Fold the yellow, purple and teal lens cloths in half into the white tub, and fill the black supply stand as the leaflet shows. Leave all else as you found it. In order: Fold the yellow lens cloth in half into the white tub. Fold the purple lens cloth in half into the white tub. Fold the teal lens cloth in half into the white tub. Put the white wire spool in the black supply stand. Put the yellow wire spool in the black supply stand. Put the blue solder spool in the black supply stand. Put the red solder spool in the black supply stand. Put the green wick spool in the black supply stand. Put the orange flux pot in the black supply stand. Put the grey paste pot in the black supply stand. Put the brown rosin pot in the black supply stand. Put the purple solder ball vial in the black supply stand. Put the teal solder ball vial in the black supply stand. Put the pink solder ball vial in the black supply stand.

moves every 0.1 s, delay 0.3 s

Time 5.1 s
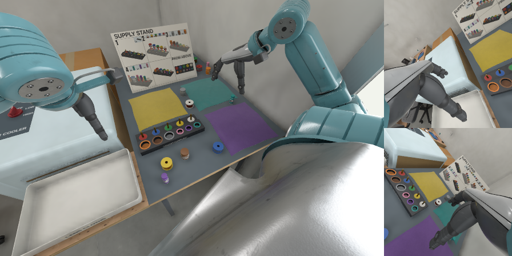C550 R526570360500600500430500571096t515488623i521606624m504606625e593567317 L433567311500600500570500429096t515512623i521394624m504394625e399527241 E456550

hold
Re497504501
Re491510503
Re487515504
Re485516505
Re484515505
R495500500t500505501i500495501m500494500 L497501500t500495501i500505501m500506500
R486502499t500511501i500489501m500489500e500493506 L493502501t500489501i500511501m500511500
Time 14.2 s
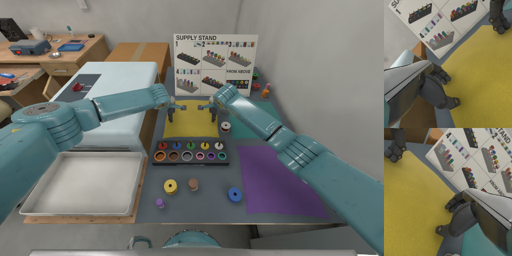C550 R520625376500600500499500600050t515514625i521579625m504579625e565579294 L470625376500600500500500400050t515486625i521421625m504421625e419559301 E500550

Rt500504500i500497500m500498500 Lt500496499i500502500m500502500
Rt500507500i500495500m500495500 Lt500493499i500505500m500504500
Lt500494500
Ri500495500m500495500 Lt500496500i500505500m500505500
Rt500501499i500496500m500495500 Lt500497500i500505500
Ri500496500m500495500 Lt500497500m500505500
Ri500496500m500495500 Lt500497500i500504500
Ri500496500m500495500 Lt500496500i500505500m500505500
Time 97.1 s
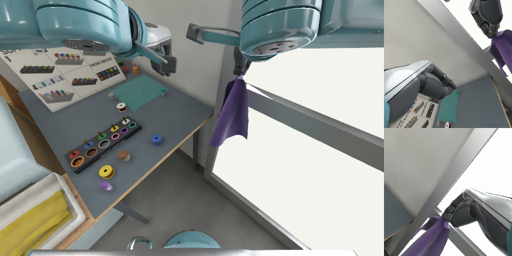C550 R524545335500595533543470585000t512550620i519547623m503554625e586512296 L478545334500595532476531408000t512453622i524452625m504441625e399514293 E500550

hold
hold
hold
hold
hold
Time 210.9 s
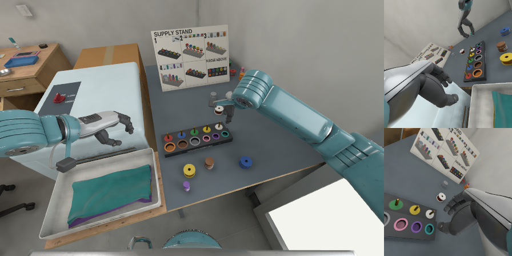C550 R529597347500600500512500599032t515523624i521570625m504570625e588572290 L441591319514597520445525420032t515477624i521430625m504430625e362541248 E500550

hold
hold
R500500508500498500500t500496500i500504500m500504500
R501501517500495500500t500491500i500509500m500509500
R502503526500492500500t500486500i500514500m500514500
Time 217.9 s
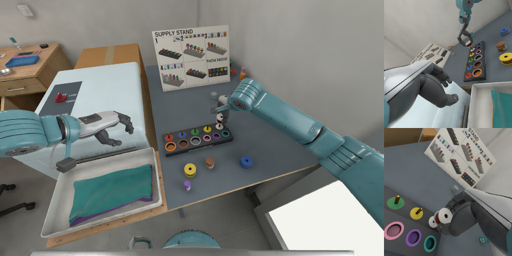C550 R527609357500600500492500600033t515520624i522570625m504567625e587574289 L441591319514597520445525420032t515477624i521430625m504430625e362541248 E500550

R500504501
R500506500
R500507500
R500509500
R500509500
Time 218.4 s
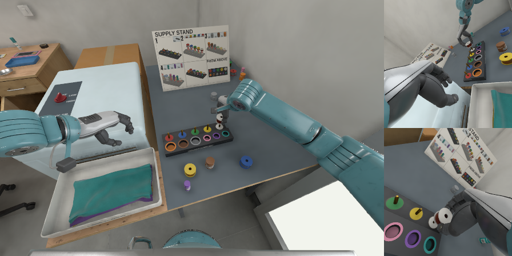C550 R527611358500600500492500600033t515520624i522570625m504567625e586575289 L441591319514597520445525420032t515477624i521430625m504430625e362541248 E500550

R500509500
R500509500
R500508500
R500506500
hold
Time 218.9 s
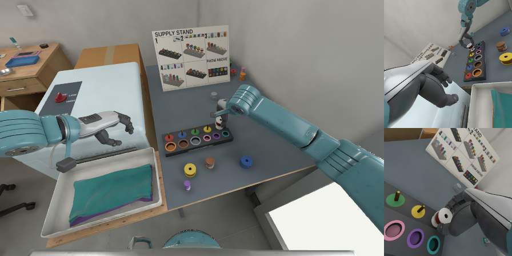C550 R527616358500600500492500600033t515520624i522570625m504567625e586577288 L441591319514597520445525420032t515477624i521430625m504430625e362541248 E500550

R500501500
hold
hold
Rt501507499i499496499m500498500
Rt499500500i500499500m500499500
Rt500499500i500501500m500501500
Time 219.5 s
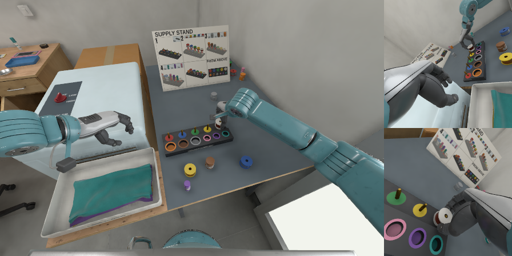C550 R527617358500600500492500600034t515520624i522570625m504567625e586577288 L441591319514597520445525420032t515477624i521430625m504430625e362541248 E500550

Rt500498500i500502500m500502500
Rt500498500i500503500m500503500
Rt500498500i500503500m500503500
Rt500494500i500507500m500510500
Rt500496500i500507500
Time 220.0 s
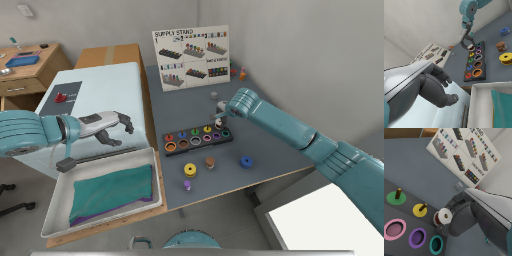C550 R527617358500600500492500600038t515518624i521572625m504570625e586577288 L441591319514597520445525420032t515477624i521430625m504430625e362541248 E500550

Rm500508500
hold
Rt501500500
hold
hold
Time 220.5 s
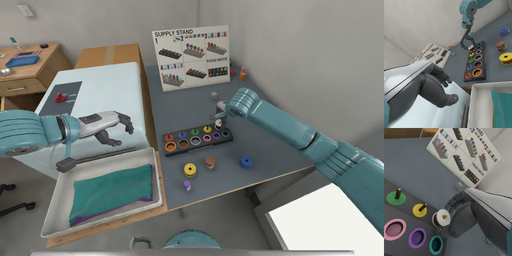C550 R527617358500600500492500600052t515513624i521580625m504580625e586577288 L441591319514597520445525420032t515477624i521430625m504430625e362541248 E500550

hold
R500492499t500495500i500505500m500505500
R499483498
R495476492500499500500
R490475483500497500500
R485481475500494500500
R481489470500491500500
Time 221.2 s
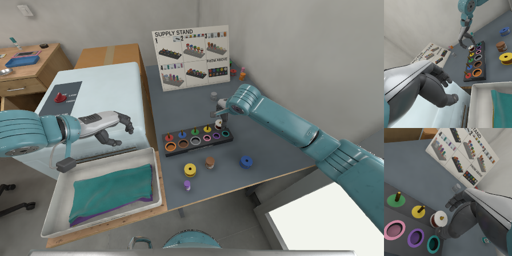C550 R526611356500600500491500600061t515509624i521585625m504585625e586575288 L441591319514597520445525420032t515477624i521430625m504430625e362541248 E500550

R479495467499490500500e502501499
R479496466499490500500e500501499
R479497466499491500500e498503499
R478499466500490500500
R478501466500490500500
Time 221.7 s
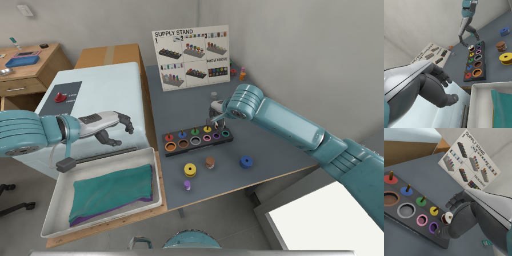C550 R516605341500600500476500597061t515509624i521585625m504585625e587575288 L441591319514597520445525420032t515477624i521430625m504430625e362541248 E500550

R478502467499490500500
R479504467499490500500
R479506467499490500500
R479509468500490500500
R480511469500490500500
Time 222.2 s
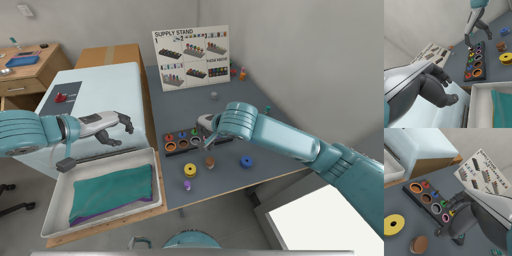C550 R505605323500600500459500591061t515509624i521585625m504585625e584579287 L441591319514597520445525420032t515477624i521430625m504430625e362541248 E500550

R482518471499492500500
R486524476499495500500e494512492
R491526485e498510491
R496524493e501509491
R499520497
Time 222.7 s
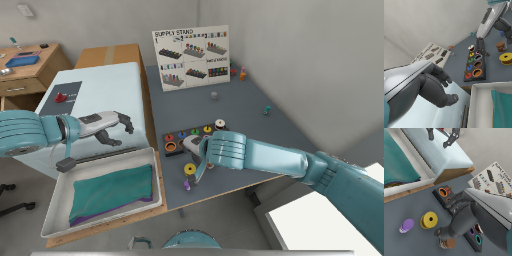C550 R495614307501600500446500584061t515509624i521585625m504585625e579585284 L441591319514597520445525420032t515477624i521430625m504430625e362541248 E500550

R500514499
R500507500
hold
hold
R500500500
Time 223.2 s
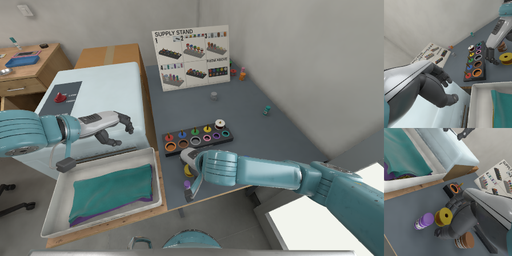C550 R494623305500600500446500584061t515509624i521585625m504585625e579589281 L441591319514597520445525420032t515477624i521430625m504430625e362541248 E500550

Rt500504500i500497500m500497500
Rt500506500i500495500m500495500
Rt500506500i500495500m500495500
Rt500505500i500495500m500495500
Rt500504500i500495500m500495500
Rt500504500i500495500m500495500
Rt500504500i500495500m500495500
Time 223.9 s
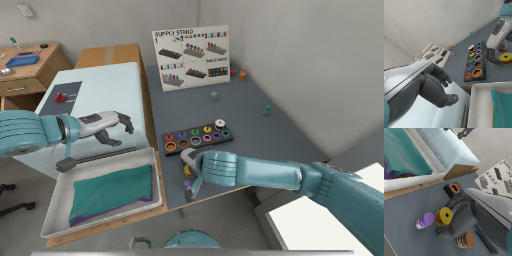C550 R494623305500600500446500584051t515514624i521580625m504580625e580589281 L441591319514597520445525420032t515477624i521430625m504430625e362541248 E500550

Rt500504500i500495500m500495500
Rt500504500i500495500m500495500
Rt500504500i500495500m500495500
Rt500499500i500501500m500495500
Ri500501500m500495500
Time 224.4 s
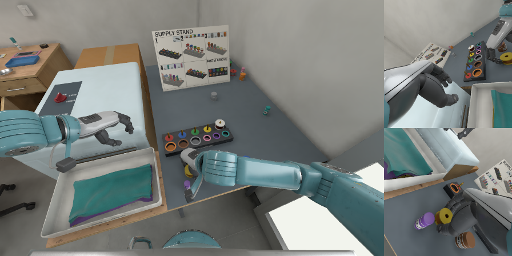C550 R494623305500600500446500584038t515519624i521573625m504572625e580589281 L441591319514597520445525420032t515477624i521430625m504430625e362541248 E500550

Rt500504499i500497499m500499499
Rt500510499i499493499m500499499
hold
Rt501507499i500496499
Rt501508499i500495499m500498499
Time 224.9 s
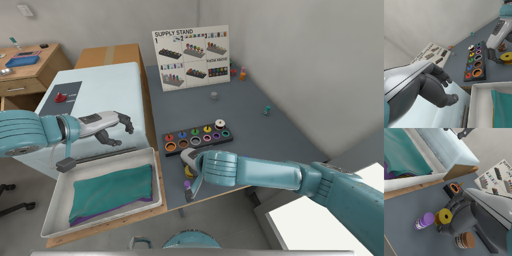C550 R494623305500600500446500584036t515520624i521571625m504569625e579589281 L441591319514597520445525420032t515477624i521430625m504430625e362541248 E500550

Rt501509498i500494499
hold
R500499500t501510498i500493499m500497499
R500493501
R500486502t501510498i499492498
R501479504
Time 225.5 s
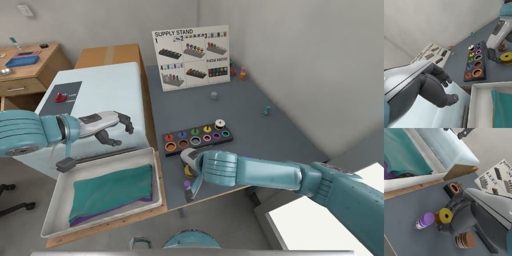C550 R494622305500600500446500584034t515521624i521572625m504570625e580589281 L441591319514597520445525420032t515477624i521430625m504430625e362541248 E500550

R503474507t501511498
R506477515500502500500
R508483522500505500500
R510487526500507500500t501512498i500491498
R511490527500507500500m501497500e505489507
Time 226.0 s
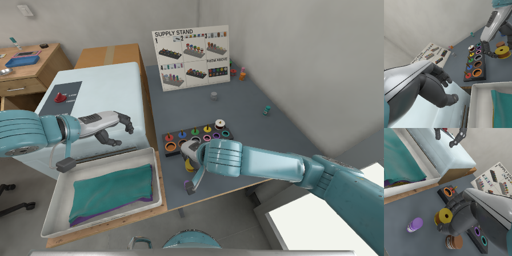C550 R495612308500600500446500584034t515521624i521571625m504569625e579585285 L441591319514597520445525420032t515477624i521430625m504430625e362541248 E500550

R511493528501507500500e505489506
R511495529501508500500t501513498
R512496529500508500500m500496499
R512498528500507500500
R511499528500508500500
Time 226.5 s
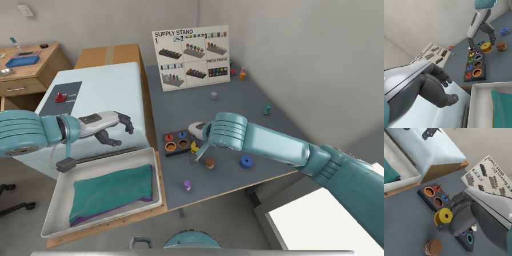C550 R502607325500600500459500591034t515521624i521571625m504569625e581580288 L441591319514597520445525420032t515477624i521430625m504430625e362541248 E500550

R511499528500509500500
R511499529501509500500
R511500529501509500500
R511501528501508500500
R511501528500506500500
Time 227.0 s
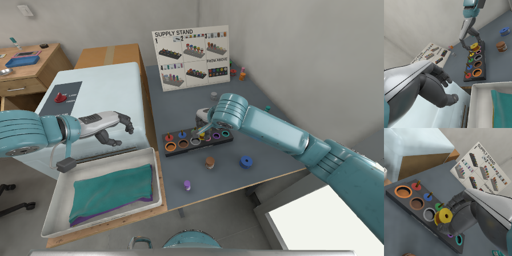C550 R507606338500600500472500596034t515521624i521571625m504569625e580577290 L441591319514597520445525420032t515477624i521430625m504430625e362541248 E500550

R509502524500504500500
R507503518
R505505512501501500500
R504506507
R502505503
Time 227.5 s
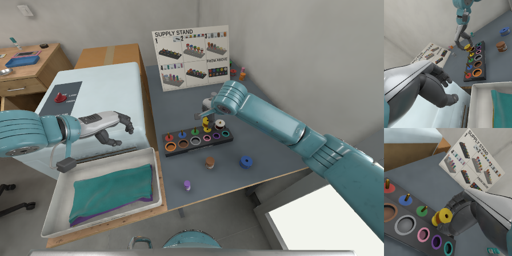C550 R512608352500600500482500598034t515521624i521571625m504569625e579576292 L441591319514597520445525420032t515477624i521430625m504430625e362541248 E500550

hold
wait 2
Rt502513497
hold
R499500500
R499501500
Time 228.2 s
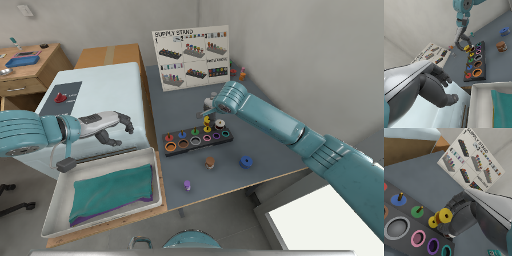C550 R513609354500600500482500598034t515521624i521571625m504569625e579576291 L441591319514597520445525420032t515477624i521430625m504430625e362541248 E500550

R499503500
R500504500e501499501
R500506500
R500507500
R500509500
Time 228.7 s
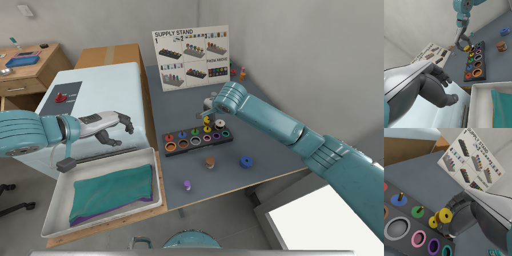C550 R513610354500600500482500598034t515521624i521571625m504569625e579576291 L441591319514597520445525420032t515477624i521430625m504430625e362541248 E500550

R500509500
R500510500
R500509500
R500508500
R500506500
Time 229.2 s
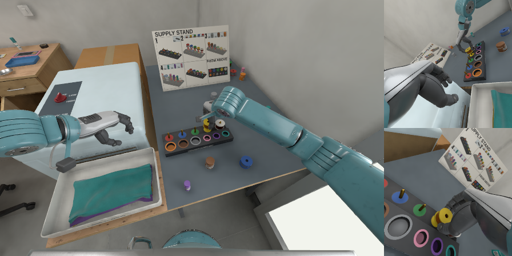C550 R513614354500600500482500598034t515521624i521571625m504569625e579578290 L441591319514597520445525420032t515477624i521430625m504430625e362541248 E500550

hold
R500501500
hold
hold
Rt501510499i499493499m500497499
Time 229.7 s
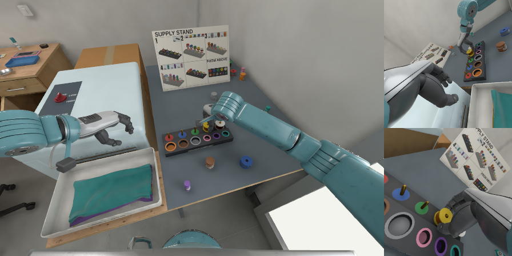C550 R513618354500600500482500598034t515521624i521571625m504569625e578579290 L441591319514597520445525420032t515477624i521430625m504430625e362541248 E500550

Rt500503500i500498500m500499500
Rt500499500i500501500m500501500
Rt500499500i500501500m500502500
Rt500498500i500502500m500502500
Rt500498500i500502500m500503500
Rt500495500i500506500m500507500
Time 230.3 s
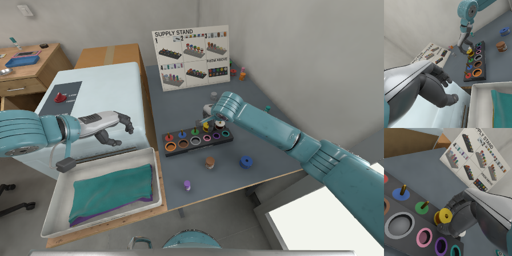C550 R513618354500600500482500598037t515519624i521573625m504571626e578579290 L441591319514597520445525420032t515477624i521430625m504430625e362541248 E500550

Rt500494500i500506500m500509500
Rt500496500i500505500
hold
hold
hold
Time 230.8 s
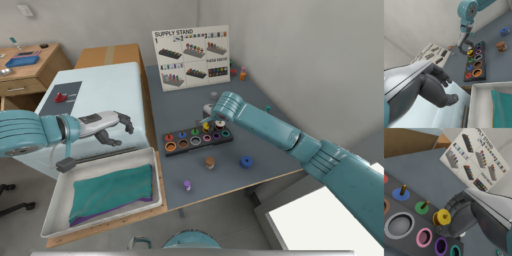C550 R513618354500600500482500598050t515514625i521579625m504579626e578579290 L441591319514597520445525420032t515477624i521430625m504430625e362541248 E500550

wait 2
R500492500t500495500i500505500m500504500
R501484498t500494500i500506500m500505500
R505479492500503500500
R511480485500506500500
R518487479500509500500
R523495474499512500500e519502490
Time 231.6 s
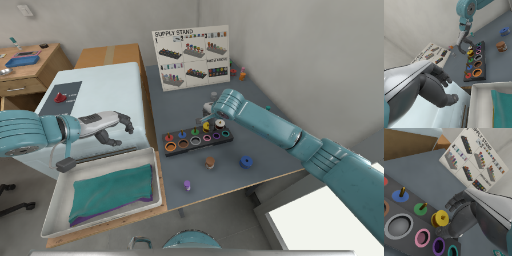C550 R514612352500600500484500599061t515509625i522585625m504585626e580577290 L441591319514597520445525420032t515477624i521430625m504430625e362541248 E500550

R524498471499513500500
R525499471500513499500
R525500471500512500500
R525501471499511500500
R524502471499510500500
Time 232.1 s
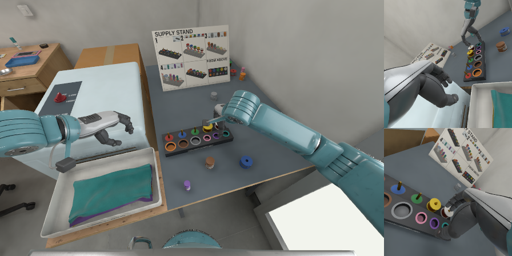C550 R525608339500600501505499600062t515508625i521586625m504585626e589579284 L441591319514597520445525420032t515477624i521430625m504430625e362541248 E500550

R524503471499510499500
R524505471499509499500
R524508472499508500500
R522514474500506500500e521498477
R518519477500504499500
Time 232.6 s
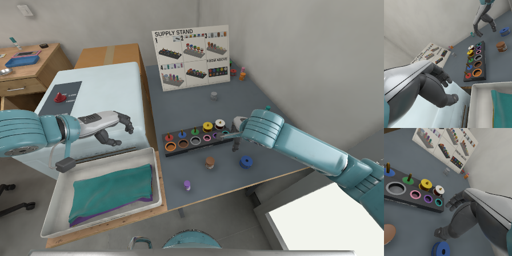C550 R538609323500600500523500597062t515508625i522586625m504585626e599581274 L441591319514597520445525420032t515477624i521430625m504430625e362541248 E500550

R512522485
R506522493499501500500
R502519498
R500514499
R500507500
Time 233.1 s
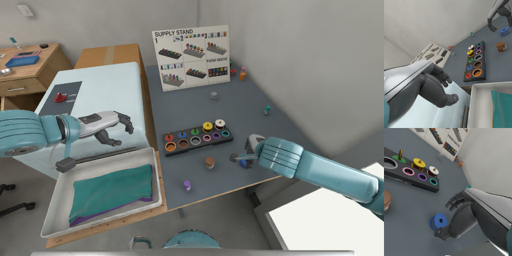C550 R547619313500600500530500596062t515508625i522586625m504585626e607581264 L441591319514597520445525420032t515477624i521430625m504430625e362541248 E500550

hold
hold
Rt500503500i500497500m500497500
Rt500506500i500495500m500495500
Rm500495500
Rt500505500i500495500m500495500
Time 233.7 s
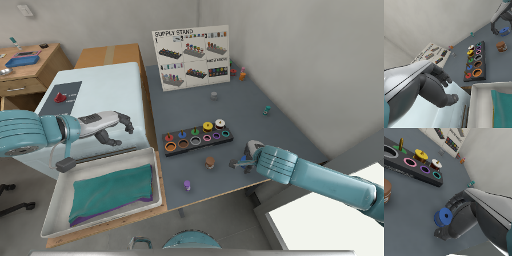C550 R547622313500600500530500595062t515508624i521585625m504585626e607582262 L441591319514597520445525420032t515477624i521430625m504430625e362541248 E500550

Rt500504500i500495500m500494500
Rt500504500i500495500m500494500
Rt500504500i500495500m500494500
Rt500504500i500495500m500494500
Rt500504500i500495500m500494500
